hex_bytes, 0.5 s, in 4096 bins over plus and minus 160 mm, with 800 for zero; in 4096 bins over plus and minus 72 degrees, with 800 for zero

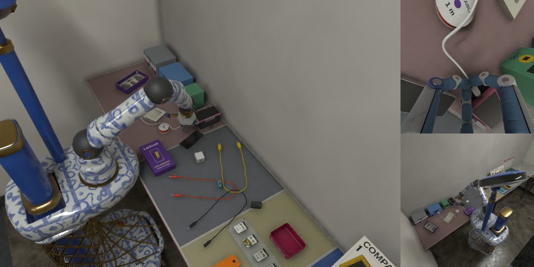R -71 1152 1146, -4 92 39, 50 -32 80, 1, tips 0 -2 134, 11 6 134, -10 4 132. Base. Camera 1180, 0 73 69, 100 0 0

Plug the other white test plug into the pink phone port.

8217CE7F7800800800FFF8008297D97D17DF7D28307E57D3800800800
